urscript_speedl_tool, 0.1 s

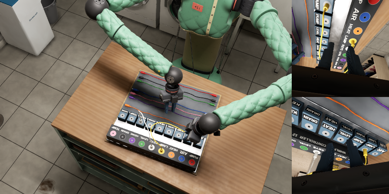R 110 1393 734, -5 91 -42, 94 19 30, 27. L 179 1330 563, -34 93 13, -36 0 -93, 27. Base. Camera 1541, -1 86 50, 100 1 0

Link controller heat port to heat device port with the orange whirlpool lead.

speedl(in_tool([0.102, -0.094, -0.019, -0.04, 0.45, -0.43]), a=5) # right
rq_move(192) # right
speedl(in_tool([0.038, -0.099, -0.041, -0.01, 0.59, 0.00]), a=5) # left
rq_move(192) # left
set_base([0.000, 0.000, 0.00])
